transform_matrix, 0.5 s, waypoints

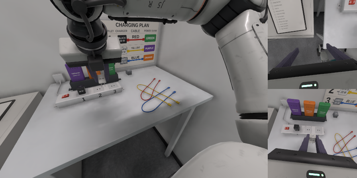R 480 -107 133, 59 -13 -80, -21 -98 0, 27. L 400 280 136, 0 0 -100, 0 -100 0, 128. Base. Head -32 34. Camera 145 -47 293, 70 -44 -56, -53 -85 0
right matrix: 0.777 -0.212 0.592 0.480 -0.168 -0.977 -0.129 -0.107 0.606 0.001 -0.795 0.133; gripper: 0.027
left matrix: 1.000 0.000 0.001 0.400 0.000 -1.000 -0.001 0.280 0.001 0.001 -1.000 0.136; gripper: 0.128
base: 0.000 0.000 0.000
head: -0.559 0.594

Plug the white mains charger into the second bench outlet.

right matrix: 0.425 -0.129 0.896 0.551 -0.053 -0.992 -0.117 -0.096 0.904 0.002 -0.428 0.120; gripper: 0.000
left matrix: 1.000 0.000 0.001 0.400 0.000 -1.000 0.000 0.280 0.001 0.000 -1.000 0.136
